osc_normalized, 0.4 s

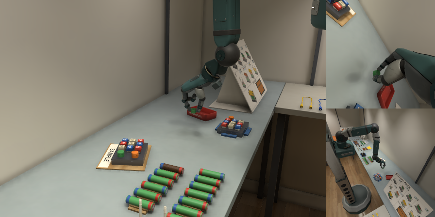R 486 -155 86, 0 -27 -96, 100 -1 1, 7, tips 15 30 125, 15 61 126, 6 44 71. Base. Camera 163 833 426, 39 -87 -31, -91 -41 1

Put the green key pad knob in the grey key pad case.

[-0.527, -0.388, -0.006, -0.001, 0.012, -0.351, 1.00, 0.000, 0.000, 0.000, 0.000, 0.000, 0.000, 0.000, 0.000, 0.000, 0.000, 0.000, 0.000]
